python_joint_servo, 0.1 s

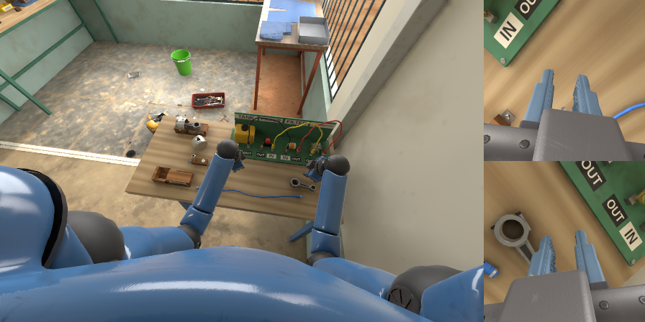R joints 7 3 107 9 -89 -69, 529 -234 72, 38 12 -92, 84 -45 29, 26. L joints -16 6 106 0 -93 -42, 518 91 75, 31 -8 -95, -82 -53 -22, 26. Torso joints 697. Base. Camera 98 10 808, 51 7 -85, 14 -99 0
right.servo_j([0.121, 0.054, 1.873, 0.162, -1.552, -1.211])
right.gripper.move(0.026)
left.servo_j([-0.281, 0.105, 1.841, -0.008, -1.620, -0.738])
left.gripper.move(0.026)
torso.move(0.697)
base.move(0.000, 0.000, 0.000)

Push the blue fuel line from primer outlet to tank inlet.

right.servo_j([0.039, 0.046, 1.902, 0.034, -1.626, -1.241])
left.servo_j([-0.276, 0.096, 1.865, -0.071, -1.721, -0.835])
